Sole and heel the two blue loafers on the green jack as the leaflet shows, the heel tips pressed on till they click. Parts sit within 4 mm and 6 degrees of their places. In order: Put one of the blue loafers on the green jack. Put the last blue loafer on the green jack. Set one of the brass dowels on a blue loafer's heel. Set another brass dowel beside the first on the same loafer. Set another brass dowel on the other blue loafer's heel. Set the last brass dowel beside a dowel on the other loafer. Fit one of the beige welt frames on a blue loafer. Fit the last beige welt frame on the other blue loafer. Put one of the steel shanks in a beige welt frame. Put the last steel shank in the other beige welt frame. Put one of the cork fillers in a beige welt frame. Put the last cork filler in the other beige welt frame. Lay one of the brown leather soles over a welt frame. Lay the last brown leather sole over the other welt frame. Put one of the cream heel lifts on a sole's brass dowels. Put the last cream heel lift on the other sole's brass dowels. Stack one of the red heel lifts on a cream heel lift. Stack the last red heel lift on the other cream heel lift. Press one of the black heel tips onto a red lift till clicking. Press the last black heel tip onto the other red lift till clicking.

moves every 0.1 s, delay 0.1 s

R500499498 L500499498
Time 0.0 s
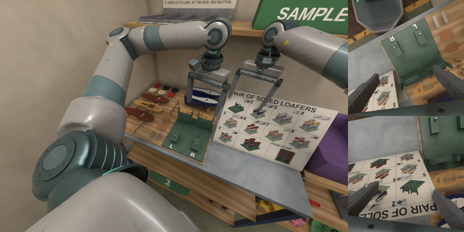C544 R584586363500600500427500568128e604533281 L532584351500600500427500568128e452529378

R501493493 L504501505502503497500
R502483485 L509505515505509494500
R504474471 L513509522507513490500
R505470457 L516510525508516488500
R508470446501500500500e539476461 L517509524509517487500
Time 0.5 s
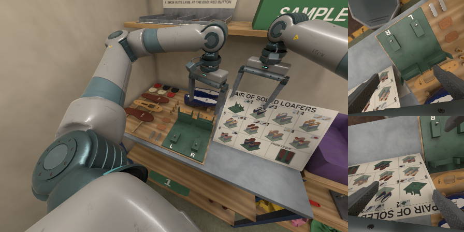C544 R586579355500600500427500568128e611529275 L535587357510599505436502577128e449533378

R509472440501499499500e540474455 L517508523509517487500
R509474438503496498500e541476449 L518507523510517487500
R509476437505494497500 L518506524509517487500
R509477437508492496500 L517505524509516488500
R510478438509491495500 L516504522507514489500
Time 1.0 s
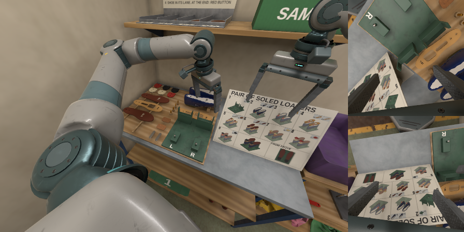C544 R589570333503600506424499565128e625521259 L542590367528595512455502590128e443539379

R511479438510490495500 L512502516505509492500
R511478438511489494500 L507500509503505495500
R511478438511488494500
R511477438512488494500
R511477439512488494500e522497432
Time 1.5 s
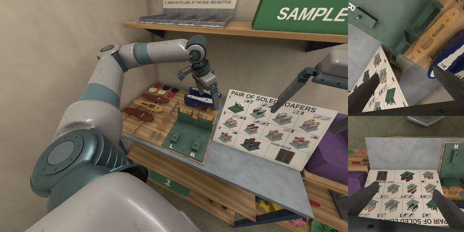C544 R594560306510596525414496550128e641517228 L546591373538592514466500594128e438543378

R511476439512488493500
R512476440511489493500
R512476440511489493500
R512477441510490494500
R511478443509490495500
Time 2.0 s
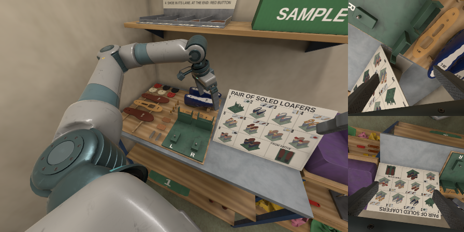C544 R598551284514590542407497536128e647516204 L546591373538591514466500594128e438543379

R510480449507492496500e502511434
R508483455506493496500
R506486463504495497500
R504489470
R503493480
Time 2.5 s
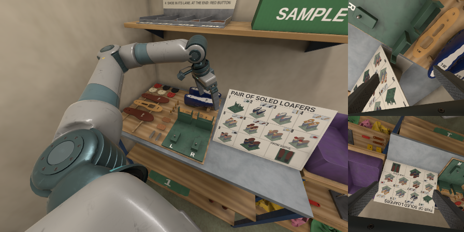C544 R602544265514584552403500526128e648521177 L546591373538592514466500594128e438543379

R501496489500500500500
hold
hold
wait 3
R499499498 L499498498
hold
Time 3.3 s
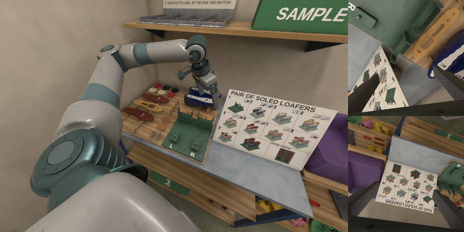C544 R603542261514584553403500526128e648522172 L546591373538592514465500594128e438543379

L499498498
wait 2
R499499499
R499502499 L499502499
R499509499e500510499 L499509499e502507500
R499518499e500520500 L499518499e502517500
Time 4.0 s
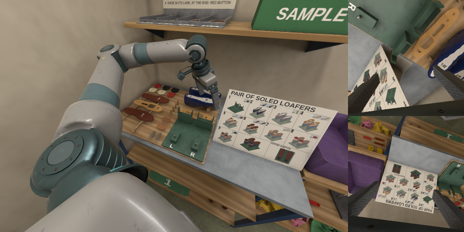C544 R603543261514584553403500526128e648522171 L546591373538592514466500594128e438543379

R499524499e500527500 L500524499e502524500
R499522499e500526501 L500523499e502524500
R499516499e501519501 L500516499e502518501
hold
R499502499
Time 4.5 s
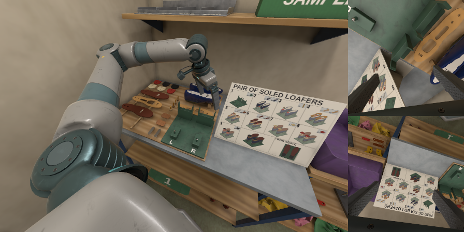C544 R603542261514584553403500526128e647521171 L546590373538592514465500594128e438541379

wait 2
L499500500
hold
B500501500
B500508496
B500522489
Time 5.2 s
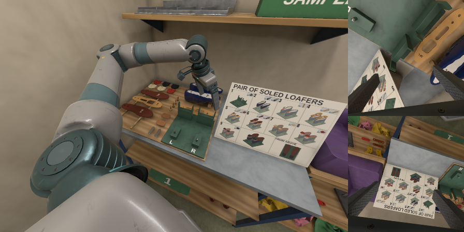C544 R603542261514584553403500526128e647522172 L546591373538592514465500594128e438542379

B499537481
B499549475
B500557471
B500559470
B500555472
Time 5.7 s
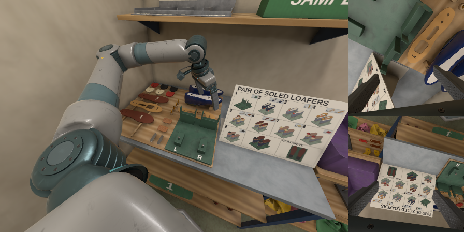C544 R602542261514584553403500526128e647521173 L545591373538591514465500594128e437543379

B500547476
B500535482
B500520489
hold
hold
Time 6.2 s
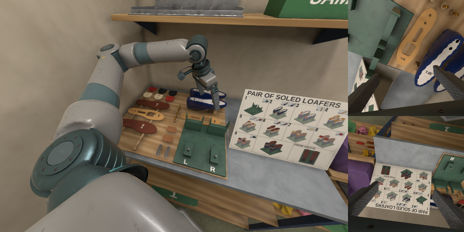C544 R603542260514584552403500526128e649522170 L547591372538591513466501594128e439542378

hold
hold
hold
hold
hold
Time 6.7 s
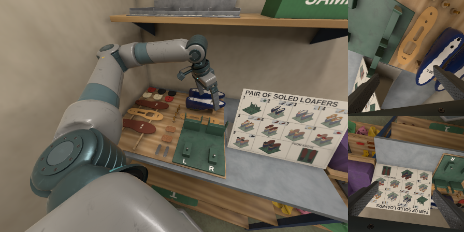C544 R603542261514584553403500526128e647522172 L546591373538592514465500594128e438542379

hold
hold
L500502512500503502464
L501506527500506504500
L502510542500510507500
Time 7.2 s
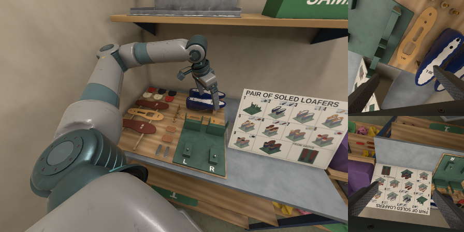C544 R603542261514584553403500526128e647522172 L546591375537592513467500594107e438543379

L503513548500513509500
L504514551500515511500
L505514551500516511500
L506513551500517511500
L507511551500517511500e542497503
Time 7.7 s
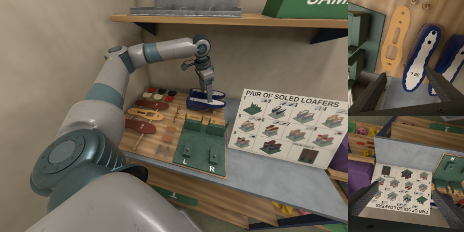C544 R603542261514584553403500526128e647522171 L548597395526596506487498599092e448545381

L507510551501517512500
L507508551501517512500
L505506550501516511500
L503506549501515510500
L501506547501513509500
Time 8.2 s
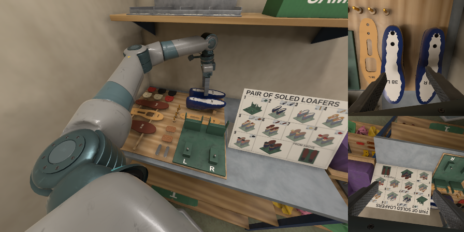C544 R603542261514584553403500526128e647521171 L551601417510599500512499599092e469543381

L500507543501511508500
L499510532501509506500
L499512521502507505500
L498509511
hold
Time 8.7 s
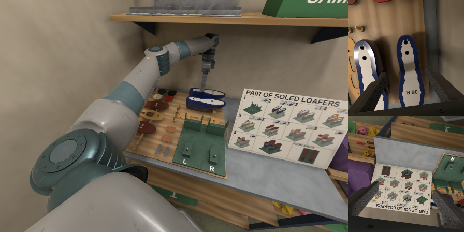C544 R603542260514584552403500526128e647521171 L551605432501600499527501596092e485545378

hold
hold
hold
L500511500
L500522500
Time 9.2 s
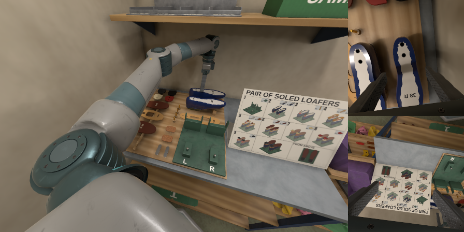C544 R603542260514584553403500526128e647521171 L551606433500600500527500596092e485545378

L500532500
L500534500e504517500
L499533499e505517501
L499531499e505516500
L499529499e506516500
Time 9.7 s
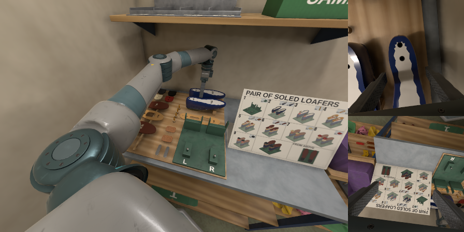C544 R603542260514584553403500526128e647522171 L551621433500600500527500596092e485553378

L499526499e504514499
L500521499
L499516499
L499509499
hold
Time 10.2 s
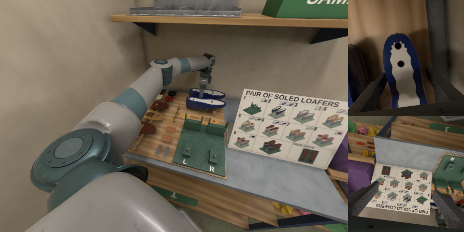C544 R603542260514584553403500526128e647522171 L551630433500600500527500596092e485556378

hold
L499499499500500500460
L499499499500500500460
L499499499500500500460
L499499499500500500490
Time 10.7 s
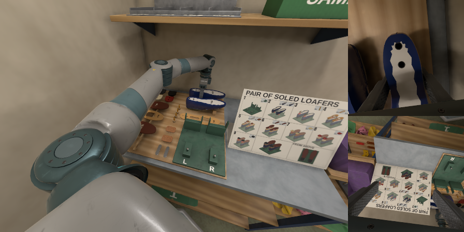C544 R603542261514584553403500526128e647522171 L551630433500600500527500596066e485557378

L499497499500500500490
L499484499500500500490
L498468499
L496449497
L491437494
L482439488500497499500e478471504
L474449483499493499500e465475504
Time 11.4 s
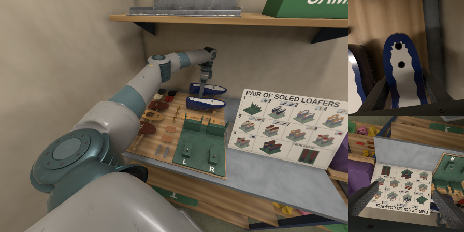C544 R602542260514584553403500526128e647522171 L549615432500600501527500596066e481548379

L467465474499488499500e454483506
L464478465499485500500e447490504
L466487457499483500500e448497503
L470492451499482500500e452499501
L477493448499482499500e459498499
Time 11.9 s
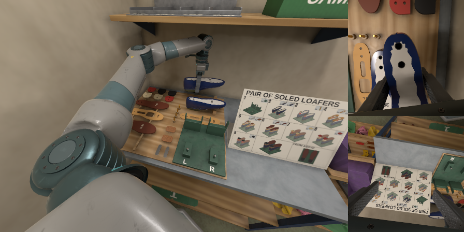C544 R603542260514584552403500526128e647522171 L536603420500600501509499600066e458543381

L483493447499481499500
L489492446499481500500
L493491446499480500500
L497489446499480500500
L499488447499480499500
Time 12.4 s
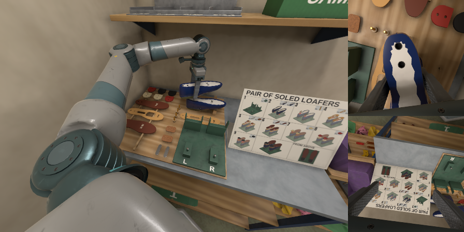C544 R603542261514584552403500526128e647521171 L531601401500600501484499599066e448542380

L501487448499480499500
L503488448499480500500
L505488448499480500500e507491500
L506487448499480500500e510489500
L507487448499480500500e512488500
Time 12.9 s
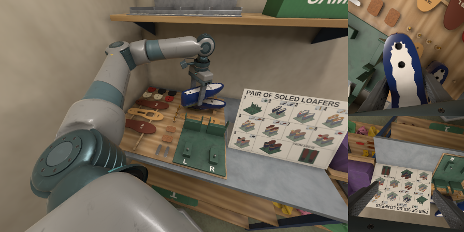C544 R603542261514584552403500526128e647522171 L531597380500600501456499590066e447540380

L507488448499480500500e515489500
L508489448499480499500e518488499
L510489449500480499500e521487499
L511490449500480499500e525485498
L512491448500480500500e530484498
